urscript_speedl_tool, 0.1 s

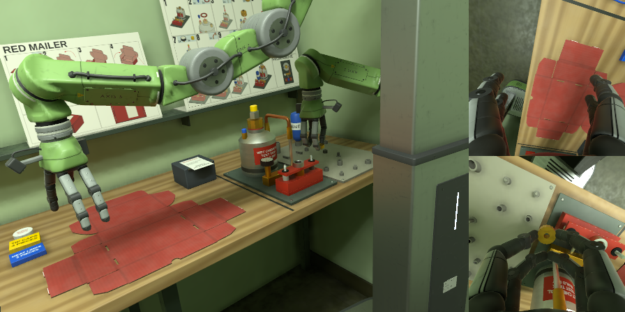R 220 347 1084, 0 100 1, -52 1 -86, 22, tips 18 -19 146, 18 19 146, -18 6 142, -18 -6 142. L -345 279 619, 0 100 0, -74 0 68, 126, tips 18 74 147, 18 -74 147, -18 -74 147, -18 74 147. Base. Camera 458, -4 31 95, 99 12 0

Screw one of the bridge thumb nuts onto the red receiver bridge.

speedl(in_tool([-0.025, 0.108, 0.003, 0.00, 0.00, 0.14]), a=5) # right
rq_move(242) # right
set_thumb([0.000, 0.000, 0.000]) # right
set_index([0.000, 0.000, 0.000]) # right
set_middle([0.000, 0.000, 0.000]) # right
set_ring([0.000, 0.000, 0.000]) # right
speedl(in_tool([0.003, 0.002, 0.003, 0.00, 0.00, 0.00]), a=5) # left
rq_move(0) # left
set_thumb([0.000, 0.000, 0.000]) # left
set_index([0.000, 0.000, 0.000]) # left
set_middle([0.000, 0.000, 0.000]) # left
set_ring([0.000, 0.000, 0.000]) # left
set_base([0.000, 0.000, 0.00])
